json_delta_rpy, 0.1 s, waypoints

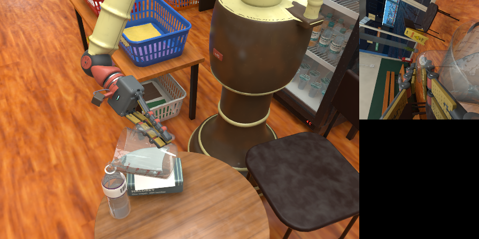R 635 373 925, -24 92 -32, 42 -20 -88, 8. Camera 859 843 1503, -36 -62 -70, -87 49 1

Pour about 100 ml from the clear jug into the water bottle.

{"arm": {"position": {"x": -0.1, "y": -0.2, "z": 0.7}, "rotation": {"roll": -0.1, "pitch": -0.2, "yaw": 0.0}, "grip": 0.00}}
